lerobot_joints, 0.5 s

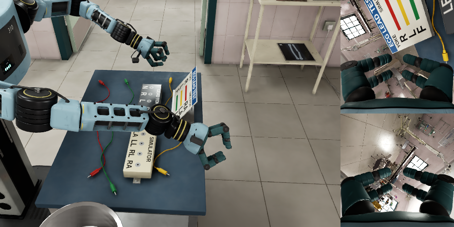R joints 86 20 -110 41 30 -28 51, 826 -266 171, 92 -15 -37, 39 50 77, 19, tips 19 -18 109, 19 18 109, -19 18 109, -19 -18 109. L joints 57 67 -71 112 22 -36 40, 618 251 154, 87 -18 -45, -33 46 -83, 18, tips 19 17 109, 19 -17 109, -19 -17 109, -19 17 109. Torso joints 633. Base. Camera 700 -860 806, -5 76 -64, 100 6 0
{"right_j1.pos": 86.4, "right_j2.pos": 20.0, "right_j3.pos": -110.4, "right_j4.pos": 40.9, "right_j5.pos": 29.6, "right_j6.pos": -27.5, "right_j7.pos": 50.8, "right_grip.pos": 17, "right_thumb_x.pos": 18.6, "right_thumb_y.pos": -17.8, "right_thumb_z.pos": 109.3, "right_index_x.pos": 18.6, "right_index_y.pos": 17.7, "right_index_z.pos": 108.9, "right_middle_x.pos": -18.6, "right_middle_y.pos": 17.7, "right_middle_z.pos": 108.9, "right_ring_x.pos": -18.6, "right_ring_y.pos": -17.6, "right_ring_z.pos": 108.9, "left_j1.pos": 57.0, "left_j2.pos": 67.2, "left_j3.pos": -71.3, "left_j4.pos": 111.9, "left_j5.pos": 21.5, "left_j6.pos": -36.4, "left_j7.pos": 39.7, "left_grip.pos": 16, "left_thumb_x.pos": 18.6, "left_thumb_y.pos": 17.3, "left_thumb_z.pos": 108.9, "left_index_x.pos": 18.6, "left_index_y.pos": -17.0, "left_index_z.pos": 108.7, "left_middle_x.pos": -18.6, "left_middle_y.pos": -17.0, "left_middle_z.pos": 108.7, "left_ring_x.pos": -18.6, "left_ring_y.pos": 17.3, "left_ring_z.pos": 109.1, "t1.pos": 633.0, "forward.pos": 0.0, "left.pos": 0.0, "turn_left.pos": 0.0}

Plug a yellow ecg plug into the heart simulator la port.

{"right_j1.pos": 88.3, "right_j2.pos": 22.0, "right_j3.pos": -106.9, "right_j4.pos": 44.6, "right_j5.pos": 73.5, "right_j6.pos": -51.8, "right_j7.pos": -3.8, "right_grip.pos": 17, "right_thumb_x.pos": 18.6, "right_thumb_y.pos": -18.0, "right_thumb_z.pos": 109.2, "right_index_x.pos": 18.6, "right_index_y.pos": 17.8, "right_index_z.pos": 109.0, "right_middle_x.pos": -18.6, "right_middle_y.pos": 17.8, "right_middle_z.pos": 109.0, "right_ring_x.pos": -18.6, "right_ring_y.pos": -17.8, "right_ring_z.pos": 109.0, "left_j1.pos": 59.2, "left_j2.pos": 68.0, "left_j3.pos": -68.0, "left_j4.pos": 113.9, "left_j5.pos": 56.1, "left_j6.pos": -67.2, "left_j7.pos": 54.3, "left_grip.pos": 16, "left_thumb_x.pos": 18.6, "left_thumb_y.pos": 16.8, "left_thumb_z.pos": 108.7, "left_index_x.pos": 18.6, "left_index_y.pos": -17.3, "left_index_z.pos": 108.6, "left_middle_x.pos": -18.6, "left_middle_y.pos": -17.3, "left_middle_z.pos": 108.6, "left_ring_x.pos": -18.6, "left_ring_y.pos": 16.7, "left_ring_z.pos": 108.6, "t1.pos": 633.0, "forward.pos": 0.0, "left.pos": 0.0, "turn_left.pos": 0.0}
